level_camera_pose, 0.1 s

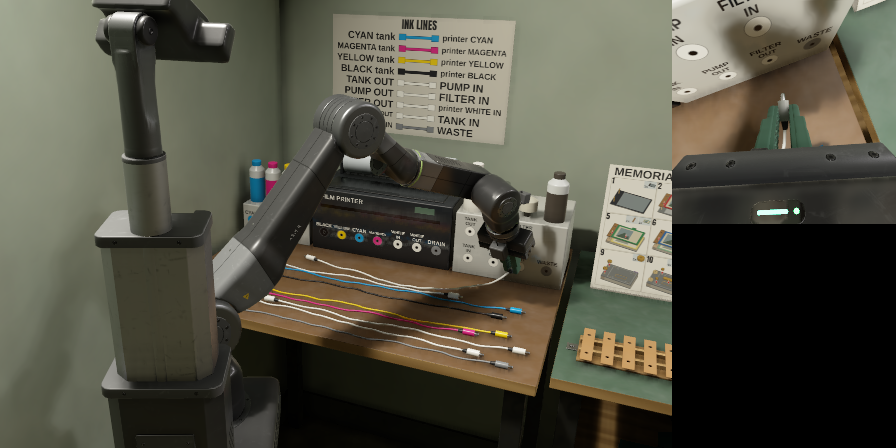R 399 657 1389, 32 87 39, 78 0 -63, 11. Camera 737, 0 37 93, 100 0 0
R600664597532587539578500437011

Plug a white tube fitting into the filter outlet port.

R602667599525587543587500450000
